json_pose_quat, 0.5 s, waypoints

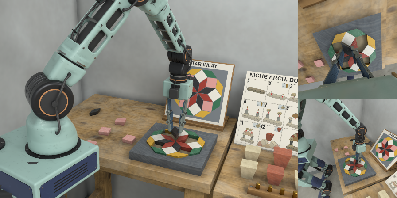R 507 -123 79, -1 0 -100, 19 -98 0, 28. Base. Camera -520 -667 652, 78 51 -37, 55 -83 2
{"arm": {"position": [0.507, -0.123, 0.079], "rotation": [0.002, 0.995, 0.096, -0.004], "gripper": 0.028}, "base": [0.000, 0.000, 0.000]}

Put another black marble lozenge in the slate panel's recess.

{"arm": {"position": [0.506, -0.121, 0.073], "rotation": [0.002, 0.995, 0.097, -0.004], "gripper": 0.025}}
